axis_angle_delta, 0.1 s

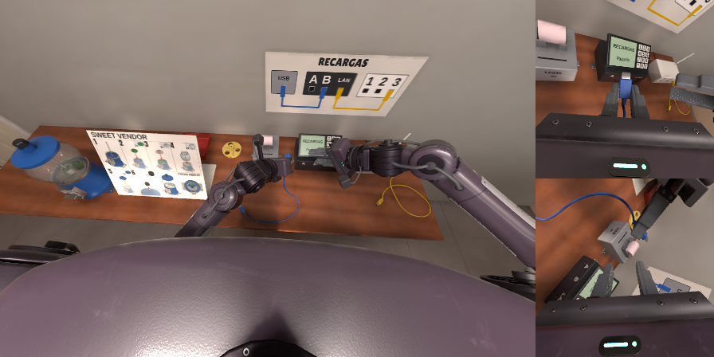R 466 -134 291, 46 61 -64, 27 60 76, 34. L 470 -43 261, 66 -50 -56, -25 -85 46, 16. Base. Camera 119 2 768, 48 3 -88, 6 -100 0

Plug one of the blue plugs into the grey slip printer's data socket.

right position: 0.5 -0.8 -3.9; rotation: 0.30 0.46 -0.83 15.9
left position: 1.5 2.5 -5.9; rotation: 0.77 0.60 0.21 11.9; gripper: 0.0
base: 0.0 0.0 0.0
